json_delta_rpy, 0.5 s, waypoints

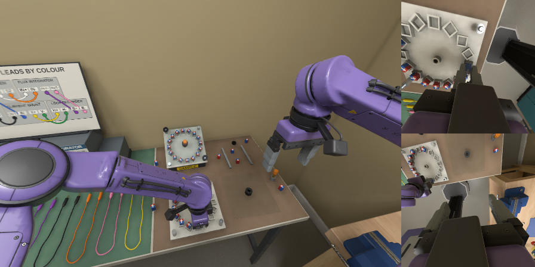R 360 -290 341, 0 0 -100, 0 -100 0, 94. L 377 -58 50, 0 0 -100, -100 1 0, 15. Base. Camera 135 -18 653, 77 -16 -62, -20 -98 0

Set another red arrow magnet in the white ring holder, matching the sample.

{"right": {"position": {"x": -0.1, "y": 0.1, "z": 0.0}}, "left": {"position": {"x": 0.3, "y": 1.7, "z": -9.8}, "grip": 0.00}}
